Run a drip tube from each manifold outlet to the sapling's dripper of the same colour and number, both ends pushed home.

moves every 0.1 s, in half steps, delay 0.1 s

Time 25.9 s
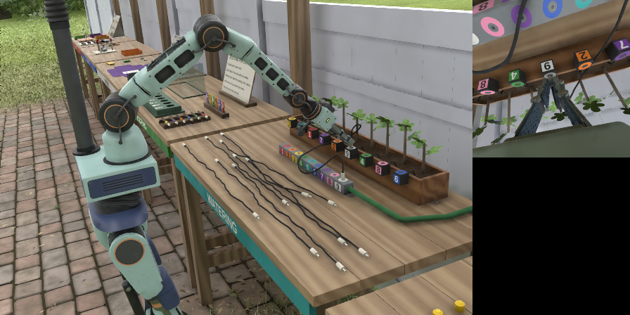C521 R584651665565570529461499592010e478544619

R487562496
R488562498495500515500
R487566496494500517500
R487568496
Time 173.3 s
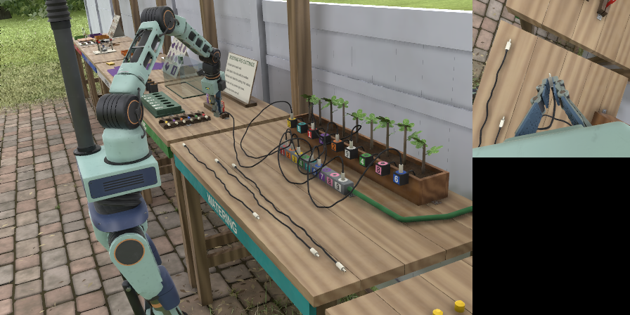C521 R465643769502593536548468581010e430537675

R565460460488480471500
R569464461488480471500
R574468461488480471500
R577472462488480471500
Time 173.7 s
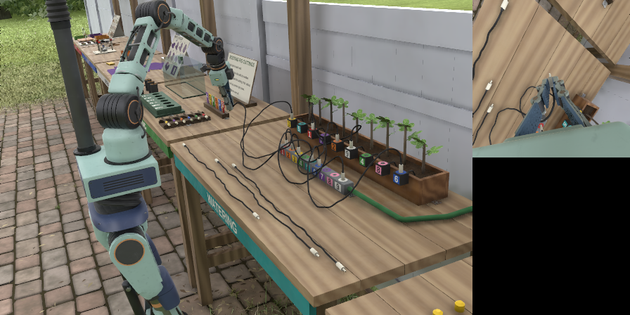C521 R478635761515594530530467589010e428532671

R581476463488480471500
R582482466488480471500
R586486469490480472500
R587492471490480472500
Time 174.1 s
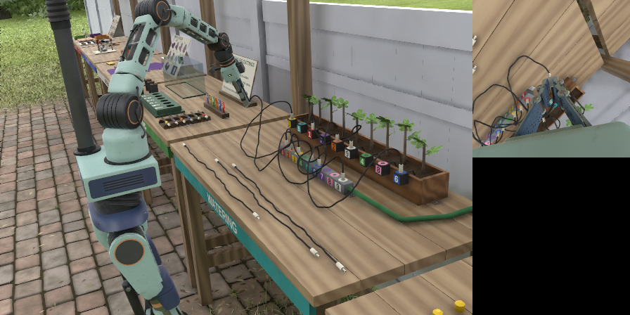C521 R495630753531592526509470595010e428530669

R587498471488480471500
R585504477488480471500
R586508479489480469500
R583514485491480470500
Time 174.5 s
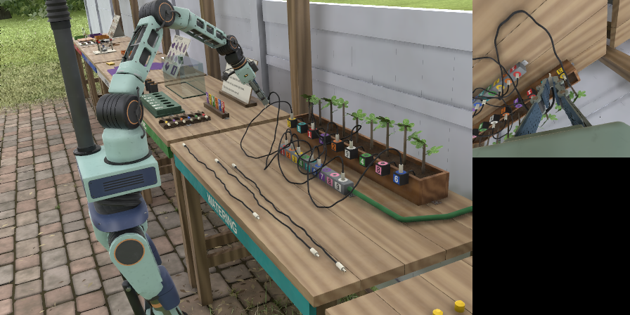C521 R516629747547585524486480597010e431531670

R581520488491480470500
R576528491490480472500
R575534497490480472500
R573542500491482474500
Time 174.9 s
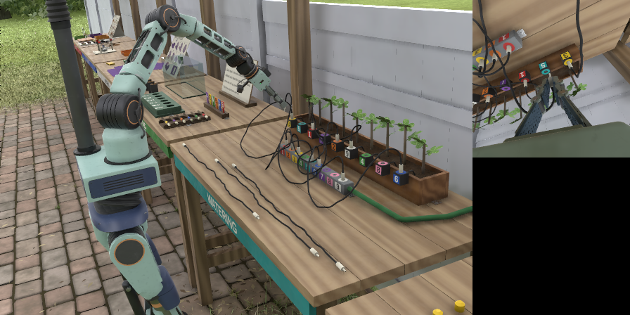C521 R534634744561575526469492595010e434537674

R569548507493486481500
R552544508
R534534507
R515518505
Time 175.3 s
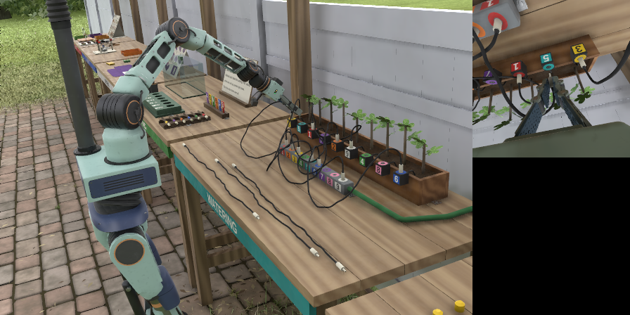C521 R547644745566569528460500592010e440549680

R503506503501500498500
hold
hold
hold
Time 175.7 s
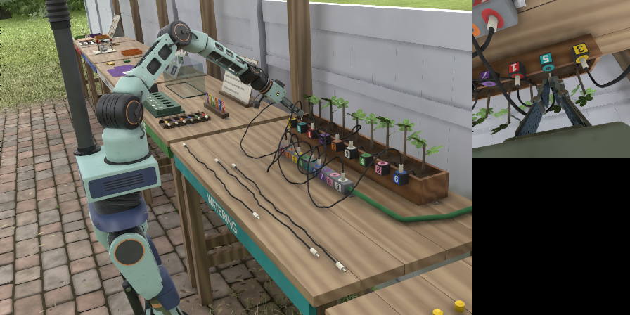C521 R548645746567569529460500592010e441551681

R500500500
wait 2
R500510500
R500520500
R500522500
R500518500
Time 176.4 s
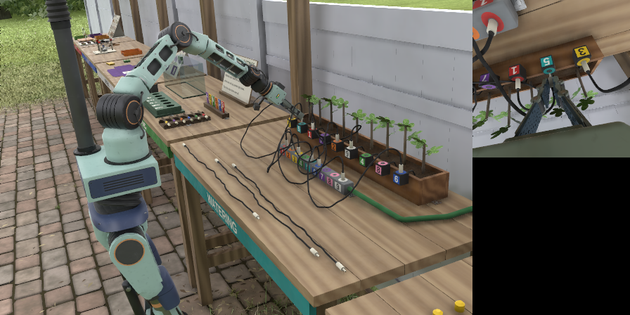C521 R548648746567569529460500592010e441553682

R500516500
R498516499499500502500
R497520497
R497528497496500505500
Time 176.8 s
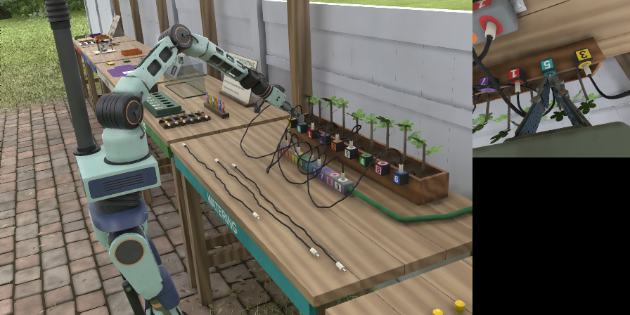C521 R548650746567568529460500592010e441555683

R495532496
R495534496496502507500
R496542494
R496548494493500508500
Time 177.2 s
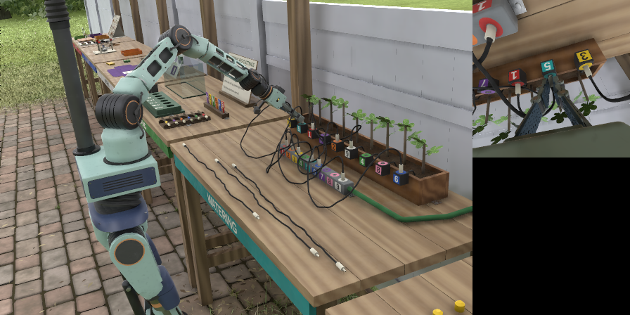C521 R548651746567568529461500592010e442556683

R494554494493500510500
R494560492492502512500
R494568492489502513500
R494566492
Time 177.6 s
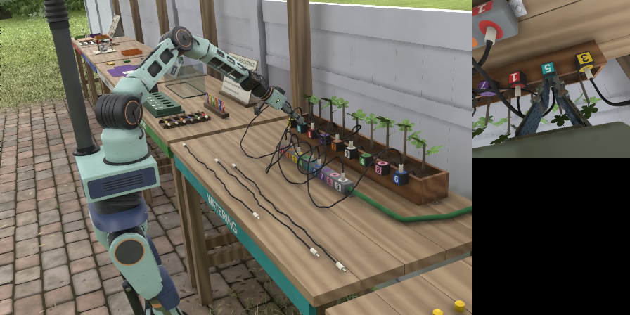C521 R548652746566569528461500592010e443557683

hold
R494560492
R497532495496500505500
R501504498500500500500
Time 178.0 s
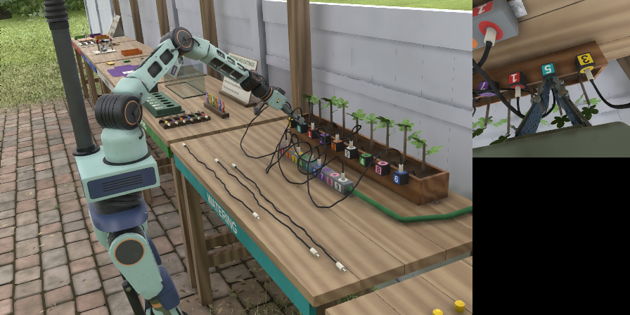C521 R548653746566569528461500592010e443558683

R500498500501500498500
hold
hold
hold
hold
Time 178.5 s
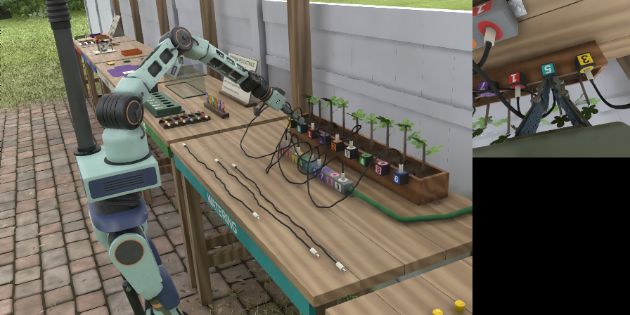C521 R548653746567569528461500592010e441557684

R500496500502500501513
hold
R500498500500500500500
hold
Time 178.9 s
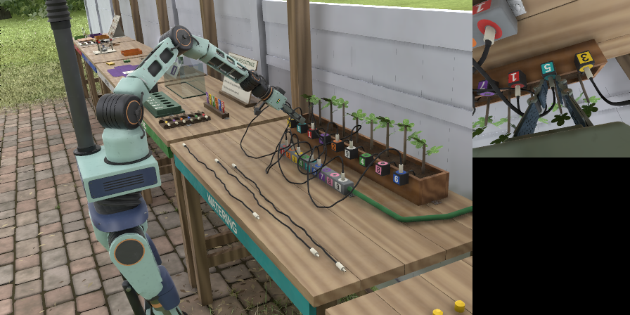C521 R548652746567569529461499592024e441556683

R493496496
R478480489
R463462484
R450450478501502504500
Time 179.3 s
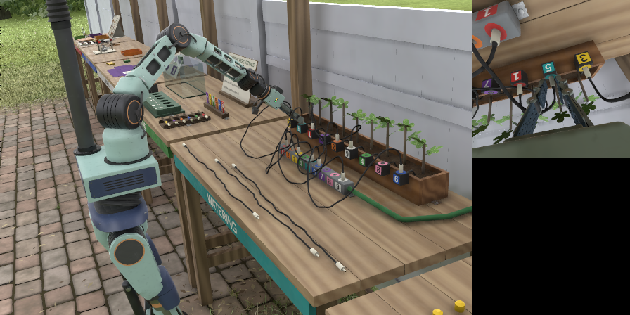C521 R545649745567568529461500592024e439554683

R446452472505508512500
R450456471508516521500
R454464473508520526500
R457466471510522528500e517446440
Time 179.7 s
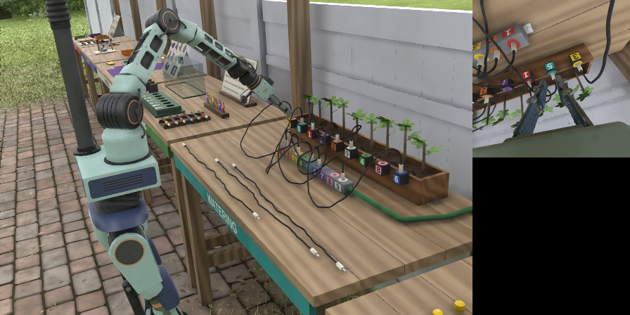C521 R534639739562574527468492594024e433540677

R455472469511522531500e520450439
R459474466511520531500e516456442
R459480464510520528500e513462447
R458484461510520528500e510468449
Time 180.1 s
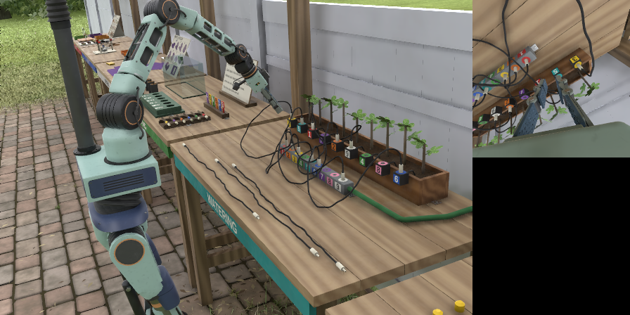C521 R525633732549583525486479597024e436529665

R460488460512520529500
R462492456512522529500
R462494454511522531500
R462498454511520531500
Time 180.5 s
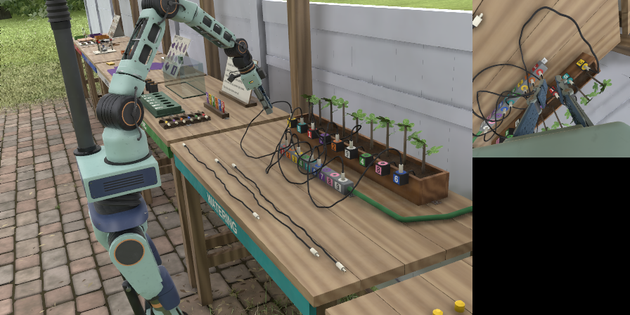C521 R516631723535590526507470595024e437523654

R463504452510520528500
R463508450510520528500
R465510453512520529500
R468514450512520529500
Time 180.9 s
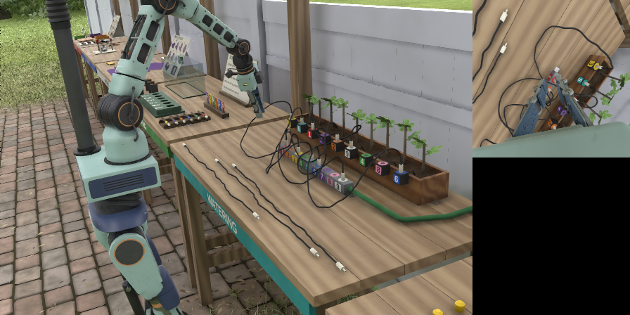C521 R508632712519594529528466590024e439518644

R470518450510520528500
R470522450510520528500
R472526451512520529500
R471528453512520529500
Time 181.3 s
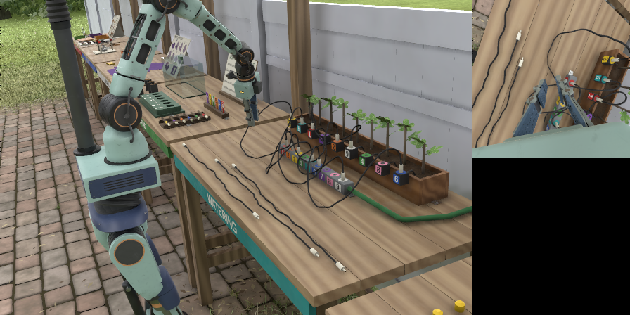C521 R501636702505593535548467581024e442517636

R473530453510520528500
R474534456510520528500
R475538460512520529500
R477540461512520529500
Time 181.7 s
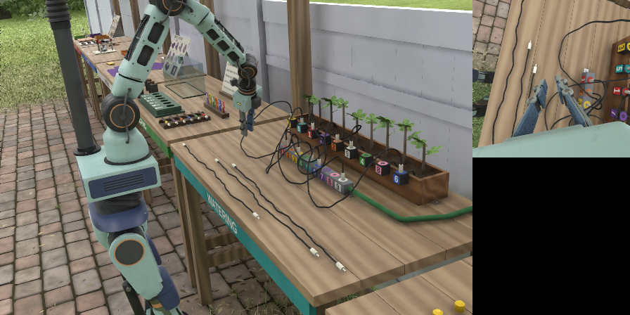C521 R496642693493590542564472571024e448518629

R477542465510520528500
R480544470510520528500
R480548477510520528500
R483550480512520527500
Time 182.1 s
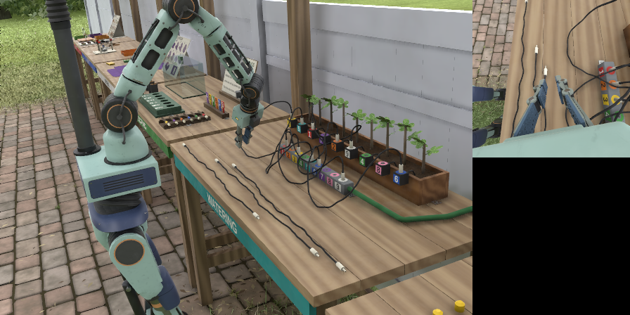C521 R491651685481584552579482558024e457523623

R485550489512522527500
R487552496510522528500
R487550502508516521500
R489544507505508512500
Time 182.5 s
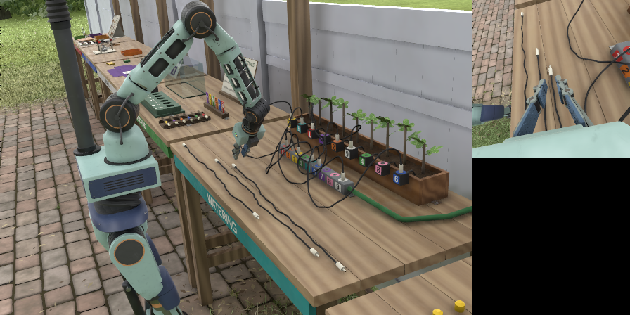C521 R488662682474574562590496543024e469533618

R494528506503504505500
R498512506
hold
hold
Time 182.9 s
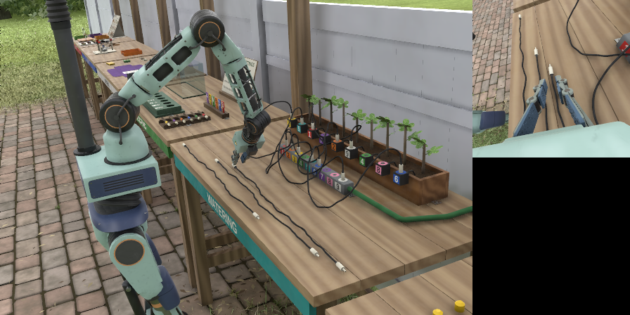C521 R487669684472571565592500539024e475540617

hold
hold
R494504513500500500497
R488512530500502500500
R482522543500504500500
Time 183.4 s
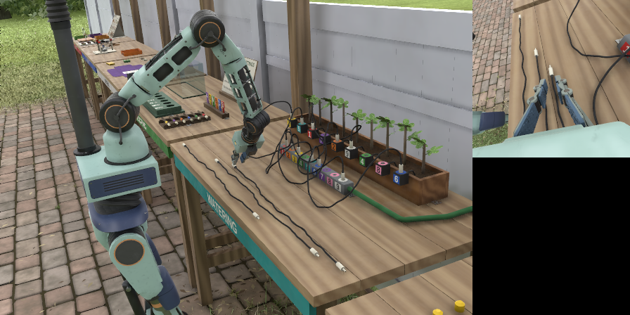C521 R486669686472571565592500539021e475540617

R481526546500504500500
R485528541
R490526532
R494524517
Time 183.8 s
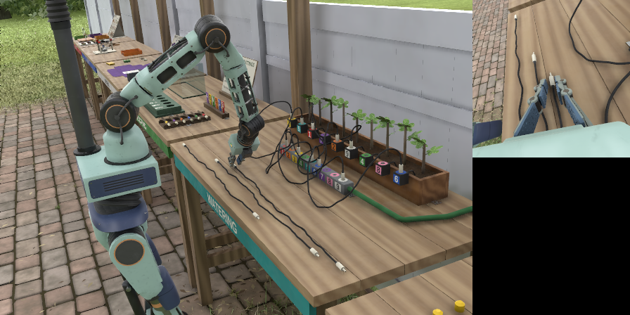C521 R482675695473571566593500538021e478544621

R498520506500502500500
R500512500
R500510500498500499490
R500510500498500499490
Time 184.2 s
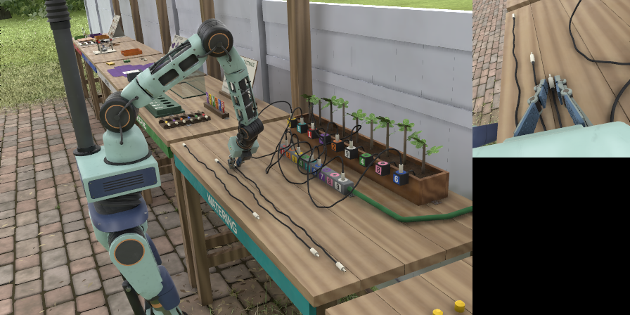C521 R482677696474570566593500537020e480548622

R498510499498500499490
R501508498498500499488
hold
hold
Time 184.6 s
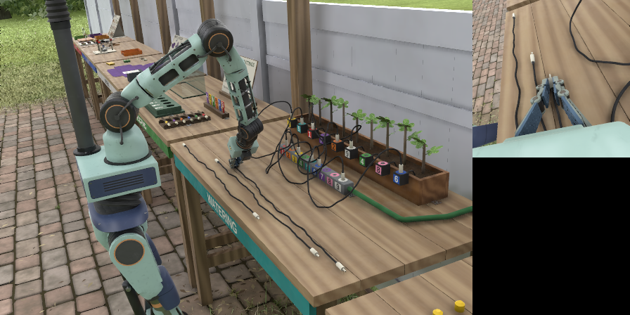C521 R481677696474570566593500537011e480548622

hold
hold
R505494497499496496500
R508480496499490489500
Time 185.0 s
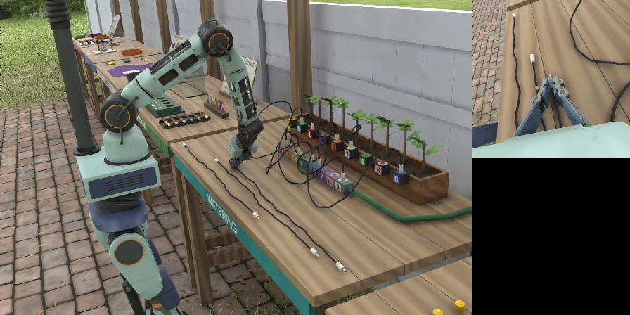C521 R481677696474571566593499538010e480548622

R510462495502482482500
R513454492502478473500
R516450488503476472500
R519446485502476469500
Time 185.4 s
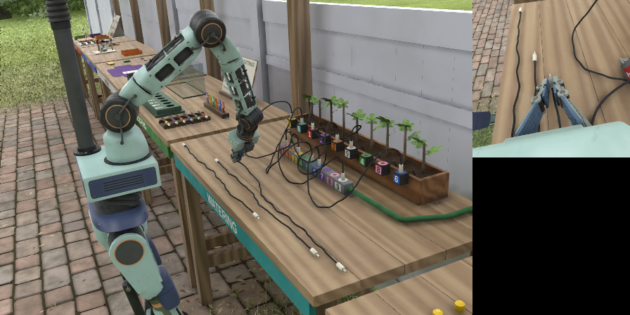C521 R484671695476573563587487547010e475540621

R521448481502478469500
R523448480500478468500
R525452481499480470500
R530452480498480468500
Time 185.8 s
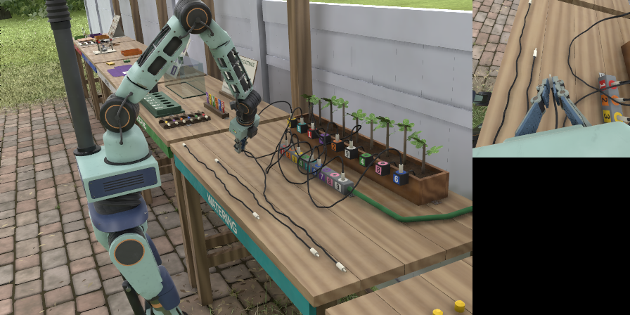C521 R489658691485578560570466563010e466530619

R531456481496482467500
R534458479494482467500
R535464482493482468500
R537468483493484468500
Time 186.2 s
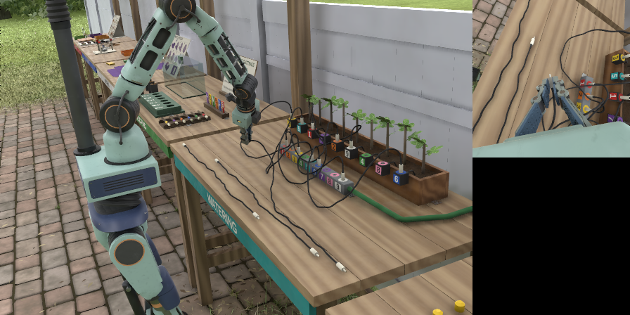C521 R496648687496583556551453572010e456521617

R541472484490484467500
R540476486490484467500
R544480489488486467500
R544486489488486467500
